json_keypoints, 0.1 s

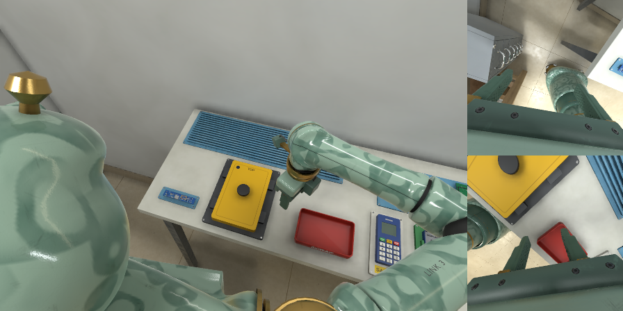R 402 -260 128, -1 0 -100, 79 -61 -1, 55. L 388 323 132, 0 0 -100, 0 -100 0, 110. Base. Camera 64 -167 751, 58 9 -81, 14 -99 -1
{"right": {"points": [403.4, -259.6, 248.2, 372.6, -237.0, 128.4, 432.0, -282.8, 128.0]}, "left": {"points": [388.2, 322.5, 252.1, 388.2, 257.6, 132.1, 388.1, 387.6, 132.2]}, "base": [0.0, 0.0, 0.000]}

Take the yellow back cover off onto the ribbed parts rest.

{"right": {"points": [404.5, -257.6, 247.8, 373.5, -234.8, 128.1, 432.9, -280.7, 127.5]}, "left": {"points": [388.3, 322.6, 252.1, 388.3, 257.7, 132.0, 388.2, 387.7, 132.1]}}
